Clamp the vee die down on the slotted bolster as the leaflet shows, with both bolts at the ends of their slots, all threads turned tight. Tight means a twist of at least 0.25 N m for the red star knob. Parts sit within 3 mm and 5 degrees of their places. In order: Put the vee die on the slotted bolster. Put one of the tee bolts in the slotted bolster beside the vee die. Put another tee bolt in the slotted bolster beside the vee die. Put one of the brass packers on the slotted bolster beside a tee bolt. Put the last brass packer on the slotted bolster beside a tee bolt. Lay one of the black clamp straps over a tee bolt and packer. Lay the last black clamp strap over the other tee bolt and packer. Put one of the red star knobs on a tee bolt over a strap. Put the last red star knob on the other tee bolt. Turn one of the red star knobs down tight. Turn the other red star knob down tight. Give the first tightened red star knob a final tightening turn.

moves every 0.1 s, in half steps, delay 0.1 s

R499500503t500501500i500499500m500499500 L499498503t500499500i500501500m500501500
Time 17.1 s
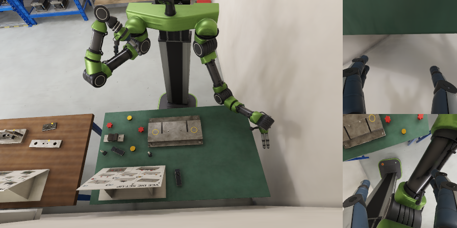C562 R426673449499600493401500515126t500425646i512574647m488574647e377686416 L647786351530588463517533593126t500575645i512426647m488426647e581758424

R497502502504492495500t500509500i500491500m500491500 Lt500491500i500509500m500509500
R494504499510480490500t500512500i500488500m500488500 Lt500488500i500512500m500512500
R491508494516468484500t500511500i500489500m500489500 Lt500489500i500511500m500511500
R489510491520462479500t500510499i500490499m500490499 Lt500489500i500511500m500511500
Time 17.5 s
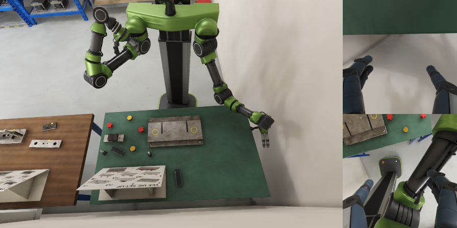C562 R425673449502600496400502509112t500435646i512564647m488564647e377688416 L647786352530588463517533593113t500566646i512436647m488436647e581758424

R489512491521460478500t500511500i500489500m500489500 Lt500489500i500511500m500511500
R487512492521458478500t500511500i500489500m500489500 Lt500489500i500511500m500511500
R486512490521458478500t500512500i500488500m500488500 Lt500489500i500511500m500511500
R488512489520458479500t500511500i500489500m500489500 Lt500489500i500511500m500511500
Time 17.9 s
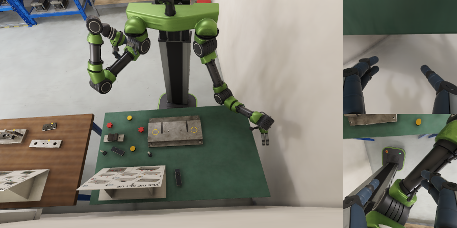C562 R424675448513599509402515488087t500447646i512551647m488551647e379701415 L647786351530588463517533593087t500553646i512448647m488448647e581758424

R487514487520460479500t500502500i500499500m500499500 Lt500489500i500511500m500511500
R485514486520460479500t500511499i500492499m500492499 Lt500489500i500511500m500511500
R485516486523458480500t500501500i500499500m500499500 Lt500497500i500501500m500501500
R484516484523458480500t500511499i500491499m500491499 Lt500493499i500506499m500506499
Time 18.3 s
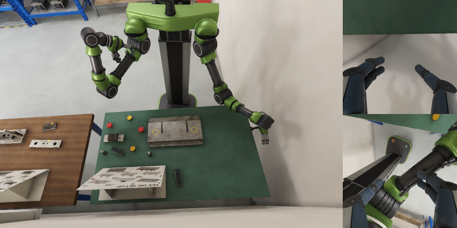C562 R422678446521595525410529468068t500457645i512543646m488543646e385713414 L647786351530588463517533593062t500540646i512461647m488461647e581758424

R484516484520458479500t500499500i500499500m500499500 Lt500496500i500504500m500504500
R486516483520458479500 Lt500495500i500505500m500505500
R486518483520458479500t500497500 Lt500495500i500503500m500503500
R486518483520458479500 Lt500486497i500510498m500510498
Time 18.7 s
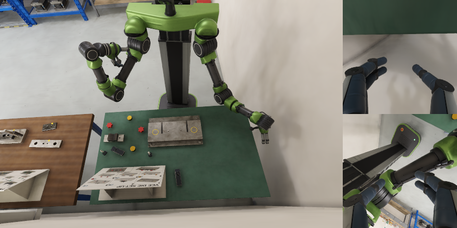C562 R420680443524588541423543452064t500459645i512540646m488540646e392723414 L647786351530588463517533593053t500535646i512465647m488465647e581758424

R485518481520460479500 Lt500496499i500504499m500504499
R485518481520458479500 Lt500503500i500500501m500500501
R484520480520458479500 Li500496501m500496501
R484520480520458479500 Lt500505501
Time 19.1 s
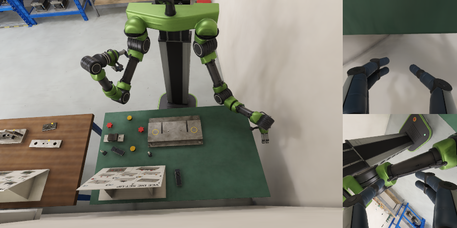C562 R418683440523580556442557442065t500458645i512541646m488541646e400732414 L647786351530588463517533593045t500531645i512469646m488469646e581758424

R487516485518468483500 Li500499500m500499500
R492510491510480490500
hold
hold
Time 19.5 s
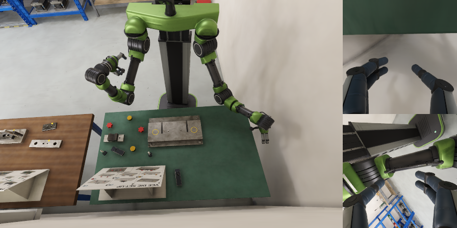C562 R416685437519572567457567439065t500458645i512541646m488541646e406738415 L647786351530588463517533593050t500534645i512467647m488467647e581758424

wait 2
L498498501
R498498504
R497498507
L499496503
hold
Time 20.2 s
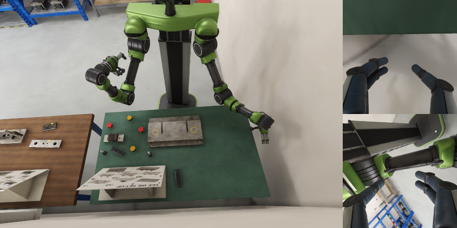C562 R416685438518572567458567439065t500458645i512541646m488541646e407738415 L647786351530588463517533593050t500534645i512467647m488467647e581758424

hold
hold
R494506495507486493500
R490514485513474487500
R485520479518462480500
